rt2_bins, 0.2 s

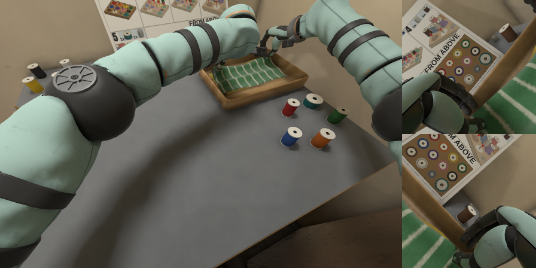R 867 -230 45, 25 10 -96, 88 39 27, 14, tips 13 26 104, 17 53 105, 4 53 105. L 792 -54 43, 26 6 -96, -94 -22 -27, 14, tips 13 -26 104, 17 -53 105, 3 -53 105. Base. Head 0 28. Camera 306 -1 314, 60 0 -80, 0 -100 0

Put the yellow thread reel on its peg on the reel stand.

0 130 129 136 131 120 128 210 128 128 128 128 128 128 128 128 128 130 129 136 130 119 128 210 128 128 128 128 128 128 128 128 128 128 128 128 128 128
